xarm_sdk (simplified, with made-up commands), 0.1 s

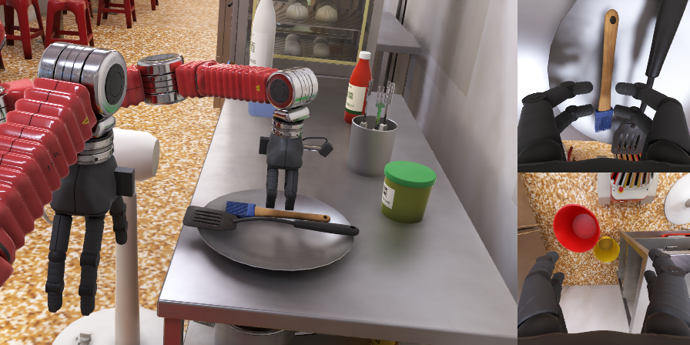R 448 -200 901, 0 0 -100, 0 100 0, 126, tips 18 -74 147, 18 74 147, -18 74 147, -18 -74 147. L 683 241 782, 0 0 -100, 3 -100 0, 28, tips 18 22 130, 18 -22 131, -18 -22 130, -18 22 130. Camera 650 -810 1331, -1 91 -42, 99 5 9
right.set_servo_cartesian([448.2, -200.3, 901.1, 179.9, 0.0, -179.9])
right.set_gripper_position(850)
right.move_thumb(18.4, -73.8, 146.7)
right.move_index(18.4, 73.7, 146.7)
right.move_middle(-18.4, 73.7, 146.7)
right.move_ring(-18.4, -73.7, 146.7)
left.set_servo_cartesian([682.9, 240.7, 782.3, 179.8, 0.1, 1.9])
left.set_gripper_position(190)
left.move_thumb(18.4, 22.2, 130.4)
left.move_index(18.4, -22.0, 130.6)
left.move_middle(-18.4, -22.2, 130.0)
left.move_ring(-18.4, 22.4, 130.1)

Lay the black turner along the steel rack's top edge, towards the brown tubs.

right.set_servo_cartesian([448.3, -200.2, 901.0, 179.9, 0.0, -179.9])
left.set_servo_cartesian([687.8, 236.8, 812.5, 179.8, 0.2, 1.3])
left.set_gripper_position(289)
left.move_thumb(18.4, 29.9, 131.4)
left.move_index(18.4, -29.7, 130.5)
left.move_middle(-18.4, -29.9, 131.0)
left.move_ring(-18.4, 30.1, 131.1)
